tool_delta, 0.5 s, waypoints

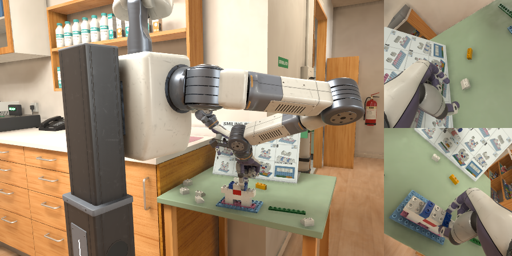R 185 359 1018, 0 100 0, 45 0 89, 16, tips 15 25 124, 15 68 126, 7 45 62, -10 42 56, -22 42 51. L 153 305 1330, 0 100 0, -98 0 19, 28, tips 16 -17 124, 15 -76 125, 6 -43 74, -10 -40 66, -21 -40 59. Base. Camera 447, 0 14 99, 100 3 0

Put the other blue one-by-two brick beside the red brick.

R529504460500500489518t500487499i500512500m500499507r500498506l500498505 L500500500t500500500i500499500m500500500r500500500l499500499 B500500500
